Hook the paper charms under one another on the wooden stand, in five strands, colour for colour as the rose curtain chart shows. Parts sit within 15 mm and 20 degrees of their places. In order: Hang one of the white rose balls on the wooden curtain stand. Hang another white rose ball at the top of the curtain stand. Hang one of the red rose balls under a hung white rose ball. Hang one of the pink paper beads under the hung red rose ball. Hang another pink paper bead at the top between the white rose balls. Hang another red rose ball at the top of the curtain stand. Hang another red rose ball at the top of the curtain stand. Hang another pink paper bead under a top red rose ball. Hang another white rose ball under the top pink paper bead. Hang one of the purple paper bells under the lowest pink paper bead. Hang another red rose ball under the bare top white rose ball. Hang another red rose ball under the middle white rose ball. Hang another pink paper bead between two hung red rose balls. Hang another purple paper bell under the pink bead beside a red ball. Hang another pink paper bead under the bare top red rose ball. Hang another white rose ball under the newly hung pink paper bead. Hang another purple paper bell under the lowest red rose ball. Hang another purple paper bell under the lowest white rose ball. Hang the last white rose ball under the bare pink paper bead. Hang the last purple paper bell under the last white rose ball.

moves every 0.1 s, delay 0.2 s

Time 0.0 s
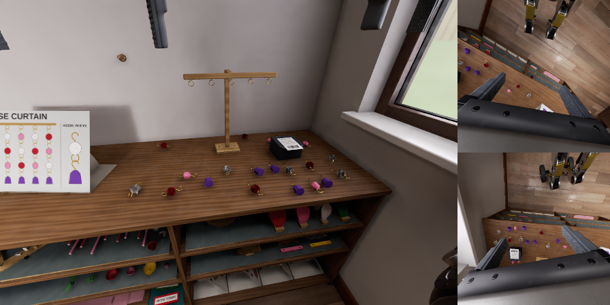C531 R558498322500600500412500452110e591478268 L471503294500600500412500452110e442471233 E471531

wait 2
L502501501500500498500
L504503503501501496500
L507505505501502494500
L510506507501502491500
L513507508502502488500
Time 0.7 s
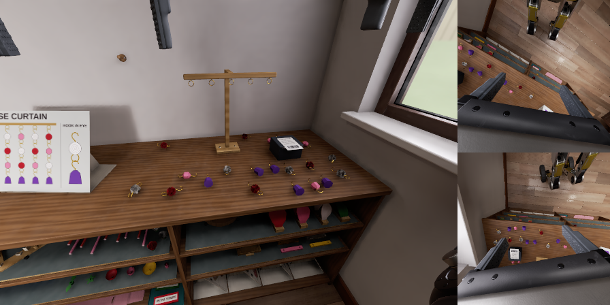C531 R558498322500600500412500452110e591478268 L472504295504600501412504453110e441471233 E471531

L515507509503501485500
L518506510503501482500e483506503
L521505511502501479500e482507504
L522502511502500477500e479510505
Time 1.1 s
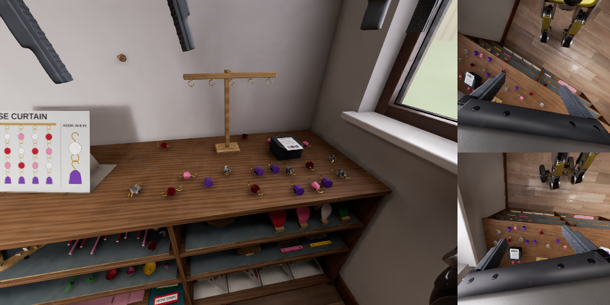C531 R558498322500600500412500452110e591478268 L479507299524597504413523455110e435474235 E471531

L523498511503498475500
L522494512502496473500
L521489513501494471500
L518485515501492470500
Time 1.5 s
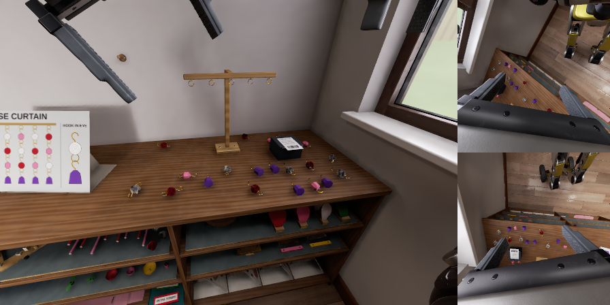C531 R558498322500600500412500452110e591478268 L490507305561579508432558455110e423480238 E471531

L512480517500489469500e473519501
L505477518498487467500e473520500
L496476521496485467500
L487476524495483467500
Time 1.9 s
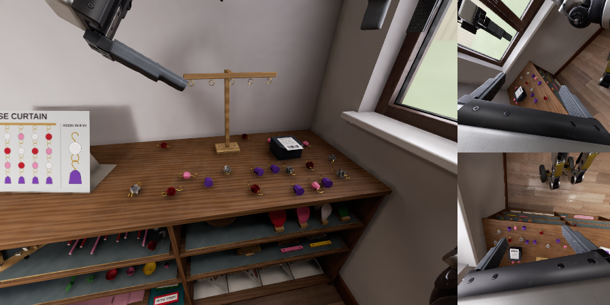C531 R558498322500600500412500452110e591478268 L496498312588542520474581447110e412488239 E471531

L477479526493480468500
L468485528490478469500
L459492528488477470500
L451501528485476472500
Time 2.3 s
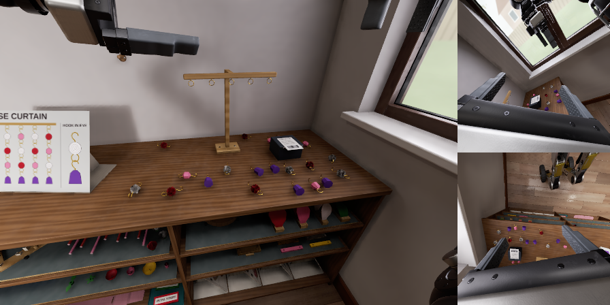C531 R558498322500600500412500452110e591478268 L488490322591505542523576439110e402497239 E471531

L445512526483475474500
L443523522481475476500
L441535517479475478500e482529485
L441545511477475480500e483530483
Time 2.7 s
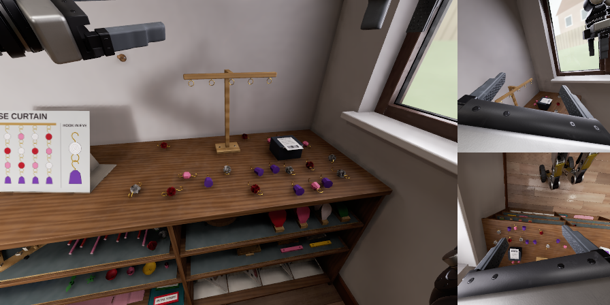C531 R558498322500600500412500452110e591478268 L466493333566486573572541443110e391511235 E471531

L443555503475476483500e485529482
L447560495475477486500e487526480
L452565486474479488500e489523478
L457567477473480490500e491522478
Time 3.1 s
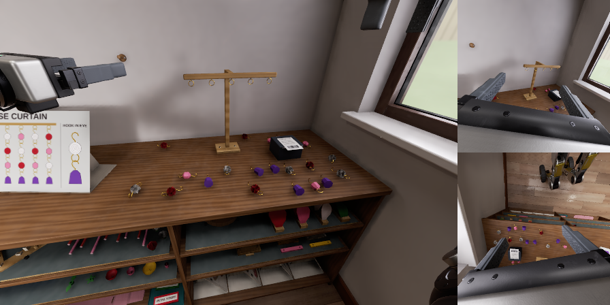C531 R558498322500600500412500452110e591478268 L438518336528506596596496473110e382527225 E471531

L463566470473481492500e493519479
L469565463473483493500e495518480
L474561458473485495500e495515479
L478556454474487497500e498513481
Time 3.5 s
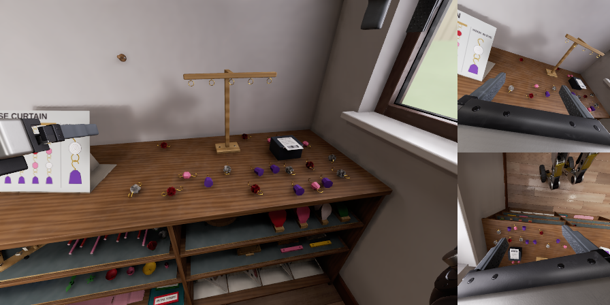C531 R558498322500600500412500452110e591477268 L421547323504543590597478507110e379536215 E471531

L483550452475489498500e498511481
L486544451477490499500e499509482
L489537452478491499500e499508483
L492531454480493500500e500506486
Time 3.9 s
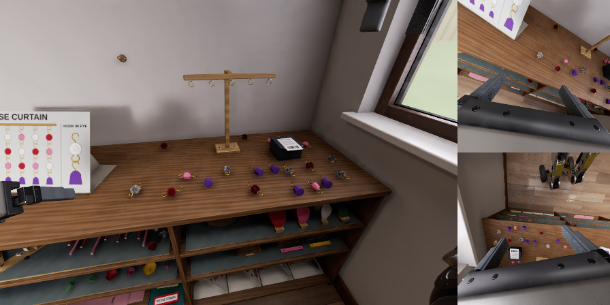C531 R558499322500600500412500452110e591478268 L413570301491573568593481532110e378542205 E471531

L493525458482495501500e500504487
L494520462484495501500e500504489
L496515468487496501500e500503490
L497512473489497501500e501502494
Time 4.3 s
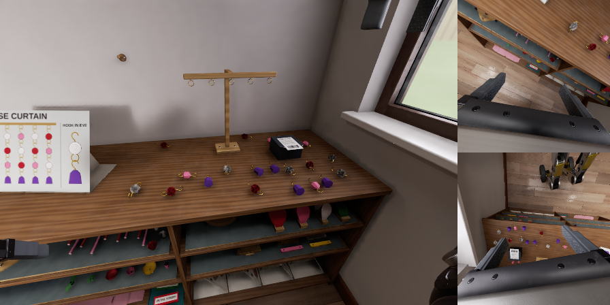C531 R558498322500600500412500452110e591478268 L410580284487588546590491543110e378543200 E471531

L498508479491498501500e500501495
L499506486494499500500
L499503493497499500500
hold
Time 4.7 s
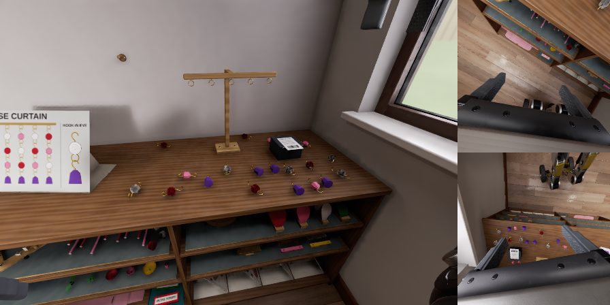C531 R558498322500600500412500452110e591477268 L409585273484593532588499547110e378544196 E471531

hold
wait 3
R502502501
R508506502500498500500
R516512504500495500500e512508499
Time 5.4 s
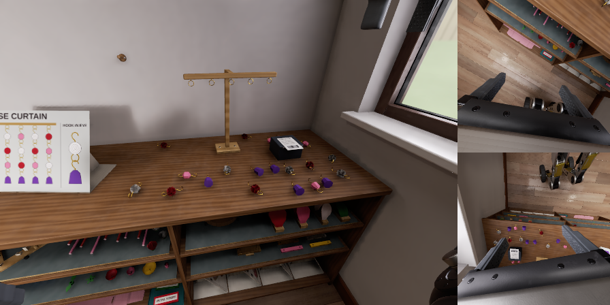C531 R558498322500600500412500452110e591478268 L408586272483594530588500548110e378544196 E471531

R523519507499493501500e516512499
R529526509499490501500e521517500 L500500499
R532534510499486501500e525523501
R532543510499483501500e527529503
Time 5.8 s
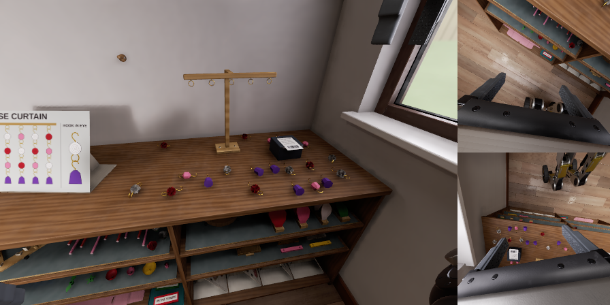C531 R567505325499600499417499445110e599483268 L408586272484594530588500548110e378544195 E471531

R529552510498479501500e527534505
R524559511498473500500e526538508
R515564511498468500500e524543512
R503567511499463501500e520547517
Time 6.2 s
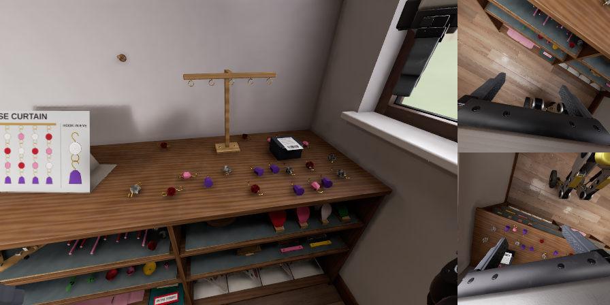C531 R580526329498600496437496423110e611498270 L408586271484594530588500548110e378544195 E471531

R490568511500458501500e514547520
R477566511501453501500e507545525
R465561510503449501500e501546529
R454554508505447501500e495544532
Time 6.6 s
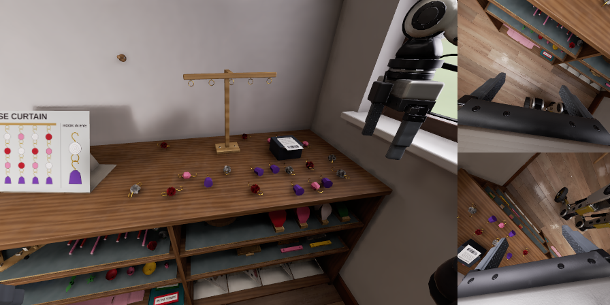C531 R580552333499600494483494402110e617514276 L408586271484594530588500548110e378544195 E471531

R445544505507445500500e489538534
R440535502509444500500e483532534
R438527499511446499500e480526533 Le499500500
R439519495512448499500e478519531
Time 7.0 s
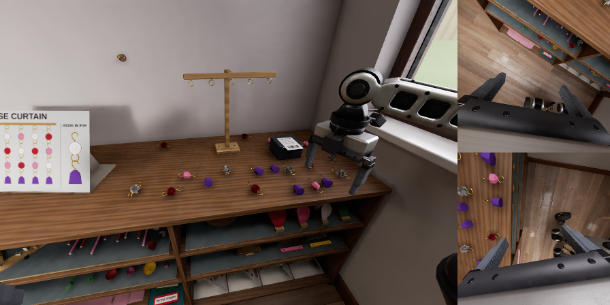C531 R557578337500600503569502427110e613537294 L408586271483594530588500548110e378544195 E471531

R442510492513451499500e476513528
R448506489512457499500e478509524
R455503489511462499500e480506520
R463501489510468498500e482504517
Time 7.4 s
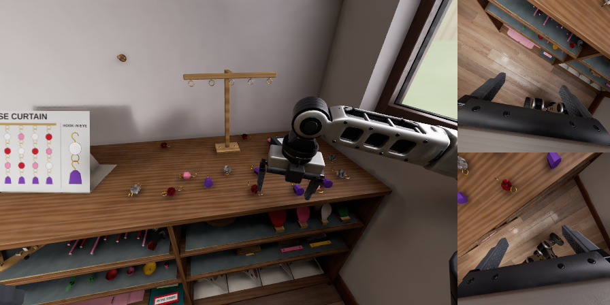C531 R531586334494598519600507498110e602544307 L408586271483594530588500548110e378545195 E471531

R471499489509475499500e484500513
R480499492506483500500
R489499495503490500500
hold
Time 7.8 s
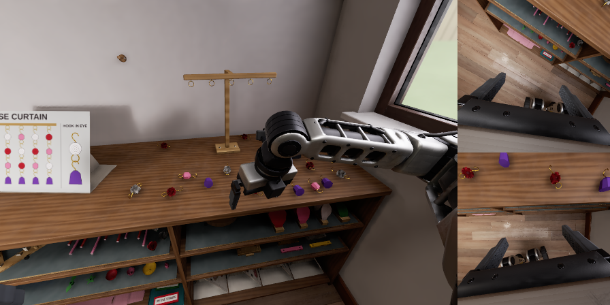C531 R516586330485594529590501543110e595544313 L408586271483594530588500548110e378545195 E471531

hold
R500500500500500500500
hold
hold
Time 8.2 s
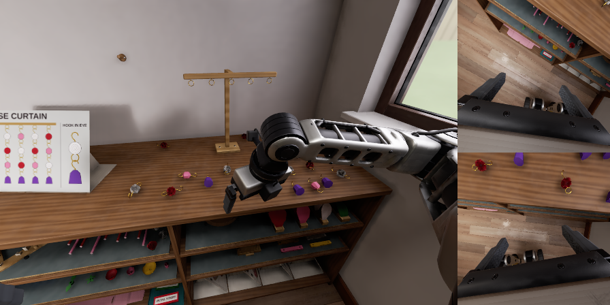C531 R514585329483594530588500548110e594545314 L408586271483594530588500548110e378544195 E471531

B500500493
B500500480
R501501501 L501500501 B500500465
B500500453
R501500500500501500500 B500500442
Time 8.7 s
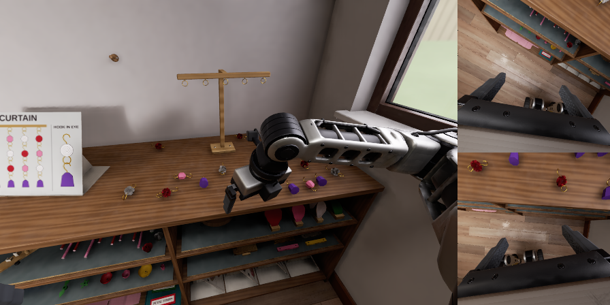C531 R514586329483594530588500548110e594545314 L409586272484594530588500548110e378544196 E471531

B500500435
R501500500 L501500501 B500500431
B500500430
B500500433
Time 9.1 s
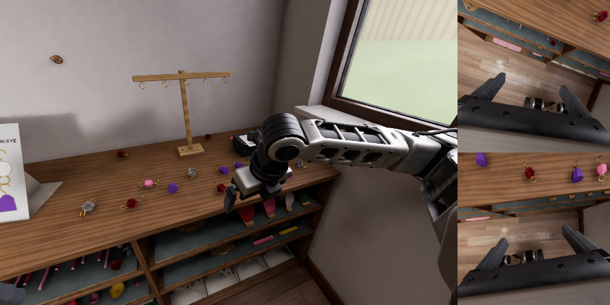C531 R514586329484594530588500547110e594545313 L409586272484594530588500548110e378545196 E471531

B500500439
B500500449
L499500499 B500500461
B500500475
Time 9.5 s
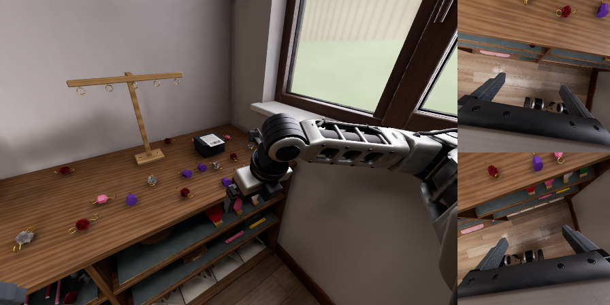C531 R514586329484594530588500547110e595545313 L409586272483594530588500548110e378545196 E471531

R499500500 B501500489
R498500500 L500500499 B506500498
B518500501
B532500500
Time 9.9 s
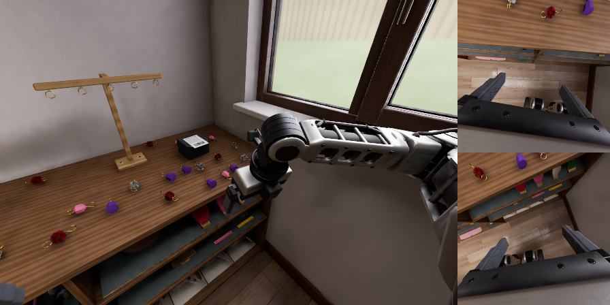C531 R514586329484594530588500547110e594545313 L408586272483594530588500548110e378545196 E471531

B545500500
B553500500
B558500500
R500500500 B559500499
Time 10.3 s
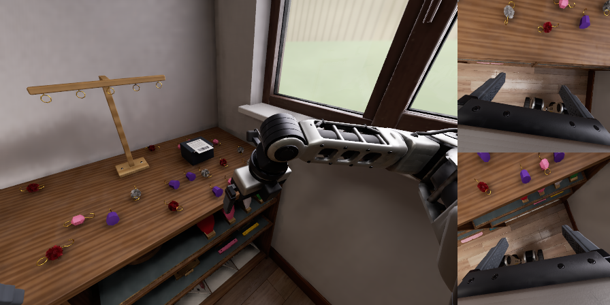C531 R514586329484594530588500547110e595545311 L409586271483594530588500548110e379545193 E471531

B557500499
B550500500
B541500500
L500499499 B530500500
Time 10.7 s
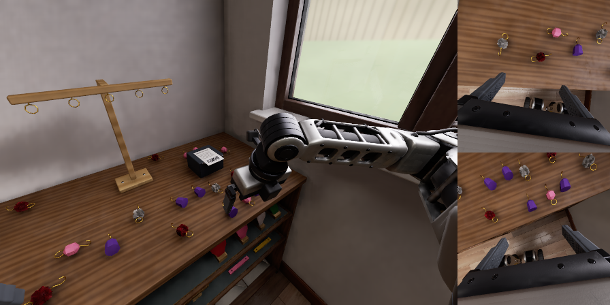C531 R514586329484594530588500547110e594545313 L409586271484594530588500548110e378544195 E471531

B517500500
B504500498
B499500490
B499500478
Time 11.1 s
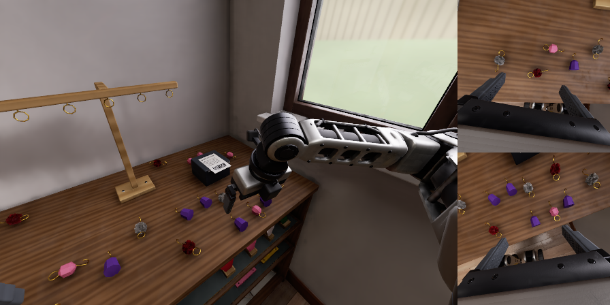C531 R514586329484594530588500547110e594545313 L409586271484594530588500548110e378544195 E471531

B500500466
R501500501 L501500501 B500500455
L501500501 B500500446
R501500500 B501500438
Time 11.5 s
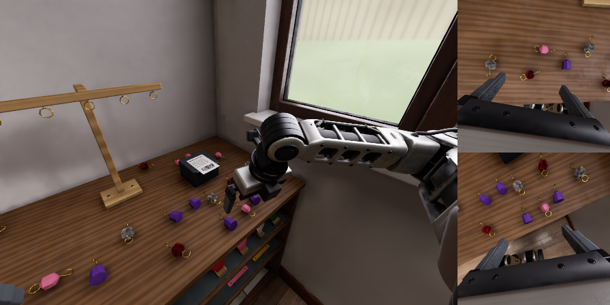C531 R514585329484594530588500547110e594545314 L409586272484594530588500548110e378545196 E471531

B501500432
B500500428
L501500500500501500500 B500500425
B500500425
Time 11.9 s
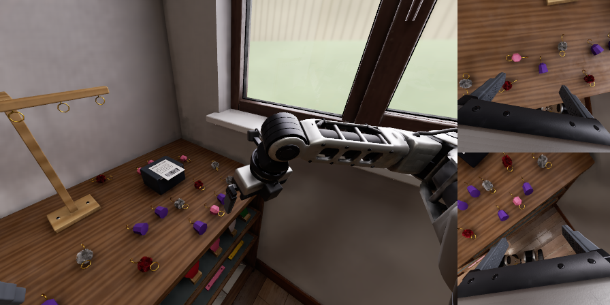C531 R514585329484594530588500547110e592545316 L409586272484594530588500548110e379545192 E471531

L500500500 B500500427
B500500430
B500500436
B500500443
